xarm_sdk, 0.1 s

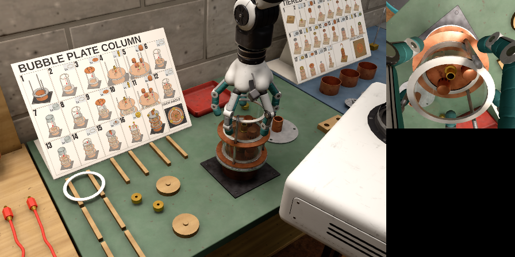R 408 -95 172, 0 0 -100, 96 -28 0, 115, tips 0 -66 147, 62 -20 147, 39 53 147, -38 53 147, -63 -20 147. Base. Camera 38 544 679, 51 -62 -60, -77 -64 0
arm.set_servo_cartesian([408.0, -95.5, 172.3, -180.0, 0.1, 73.6])
arm.set_gripper_position(620)
arm.move_thumb(0.0, -65.6, 147.0)
arm.move_index(62.3, -20.3, 146.8)
arm.move_middle(38.9, 53.3, 146.7)
arm.move_ring(-38.3, 53.1, 147.0)
arm.move_little(-62.6, -20.4, 146.9)
base.move(0.0, 0.0, 0.0)

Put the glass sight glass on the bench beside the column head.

arm.set_servo_cartesian([408.3, -95.4, 172.1, -180.0, 0.1, 73.6])
arm.set_gripper_position(575)
arm.move_thumb(0.0, -60.6, 147.0)
arm.move_index(58.4, -19.3, 146.8)
arm.move_middle(35.9, 49.3, 146.7)
arm.move_ring(-36.3, 50.1, 147.0)
arm.move_little(-58.6, -19.4, 146.9)
